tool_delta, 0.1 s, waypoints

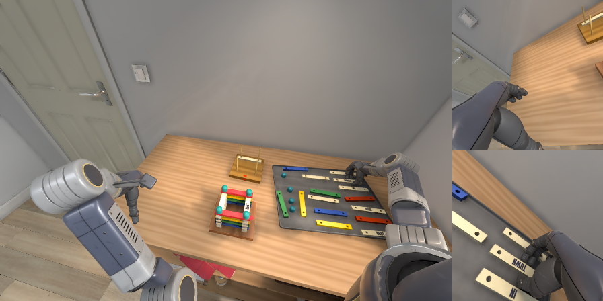R 570 608 521, 0 100 0, 11 0 99, 24, tips 15 27 125, 24 66 125, 6 66 125, -10 40 66, -21 39 59. L -244 423 289, 0 100 0, 13 0 -99, 96, tips 15 12 123, 21 -106 124, 4 -106 125, -13 -107 122, -28 -104 102. Base. Camera 627, 0 64 77, 100 0 0

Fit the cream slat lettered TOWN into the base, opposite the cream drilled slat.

R500500501500500500492t500505500i500497500m500496500l500500500 L500500500 B500499500
